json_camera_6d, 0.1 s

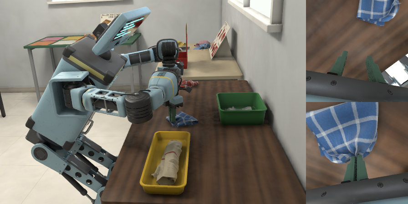R 90 78 1506, 6 93 36, 52 28 -80, 3. L 86 -65 1667, 5 96 26, -88 16 -44, 45. Base. Camera 645, -6 -93 -35
{"right": {"position": [0.090, 0.078, 1.506], "rotation": [0.852, -0.234, 0.468, 0.521, 0.284, -0.805], "gripper": 0.003}, "left": {"position": [0.086, -0.065, 1.667], "rotation": [0.466, 0.207, -0.860, -0.884, 0.161, -0.439], "gripper": 0.045}, "base": [0.000, 0.000, 0.000]}

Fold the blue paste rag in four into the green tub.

{"right": {"position": [0.091, 0.074, 1.506], "rotation": [0.852, -0.234, 0.468, 0.521, 0.285, -0.805], "gripper": 0.003}, "left": {"position": [0.087, -0.064, 1.667], "rotation": [0.465, 0.210, -0.860, -0.884, 0.161, -0.439], "gripper": 0.045}, "base": [0.000, 0.000, 0.000]}
